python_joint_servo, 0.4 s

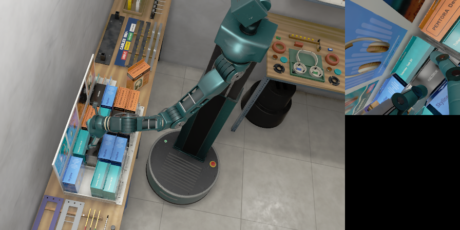R joints 37 33 90 -41 -62 -144, 496 -445 245, 15 -51 -85, -24 82 -53, 87, tips 0 35 135, 52 30 159, -52 30 159. Torso joints 796. Base. Camera 1040 0 1594, -52 -9 -85, -41 90 15
arm.servo_j([0.638, 0.568, 1.564, -0.711, -1.075, -2.518])
arm.gripper.move(0.087)
arm.move_thumb(0.000, 0.035, 0.135)
arm.move_index(0.052, 0.030, 0.159)
arm.move_middle(-0.052, 0.030, 0.159)
torso.move(0.796)
base.move(0.000, 0.000, 0.000)

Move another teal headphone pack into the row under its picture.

arm.gripper.move(0.113)
arm.move_index(0.071, 0.041, 0.154)
arm.move_middle(-0.070, 0.041, 0.154)
